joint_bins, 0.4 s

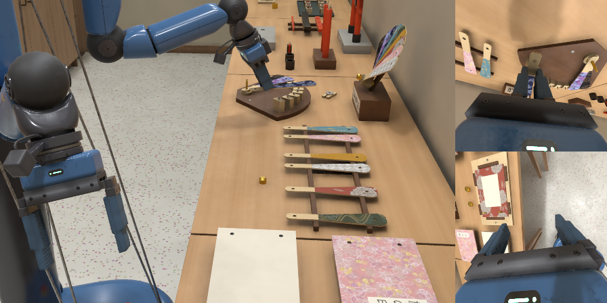R joints 43 -7 129 0 -98 -149, 355 -473 992, 31 -29 -91, -93 -30 -22, 94. L joints 27 -7 115 0 -84 2, 433 399 916, 36 20 -91, -49 87 -1, 17. Torso joints 756. Base. Camera 679 -992 1435, -22 86 -46, 97 25 0

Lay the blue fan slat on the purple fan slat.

128 128 128 128 128 128 255 182 141 114 144 126 90 0 128 128 128 128
